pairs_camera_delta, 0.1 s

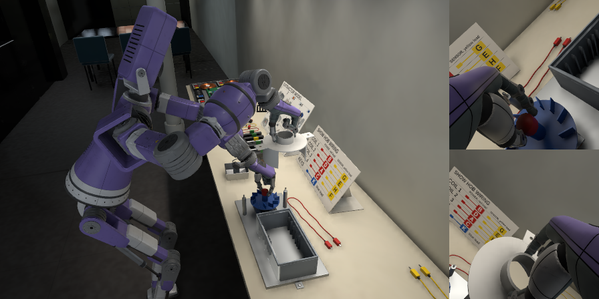R 188 -44 1007, 7 87 49, 94 -23 27, 33, tips 15 14 124, 15 80 125, 7 45 63, -10 43 56. L 158 162 1257, 6 87 50, -99 0 12, 5, tips 0 -33 124, 30 -60 126, 7 -45 70, -10 -42 62. Base. Camera 883, -6 -87 -49

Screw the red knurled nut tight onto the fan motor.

R: position x=+0 y=-1 z=+0 grip=-15 thumb thumb_x=+1 thumb_y=+18 thumb_z=-3 index index_x=+2 index_y=-18 index_z=-3 middle middle_x=+0 middle_y=+0 middle_z=+0 ring ring_x=+0 ring_y=+0 ring_z=+0 | L: position x=+0 y=+0 z=+0 rotation rx=+0.0 ry=+0.0 rz=+0.0 grip=+4 thumb thumb_x=-2 thumb_y=+3 thumb_z=+0 index index_x=+1 index_y=-3 index_z=+0 middle middle_x=+0 middle_y=+0 middle_z=-1 ring ring_x=+0 ring_y=+0 ring_z=+0 | base forward=+0 left=+0 turn_left=+0.0
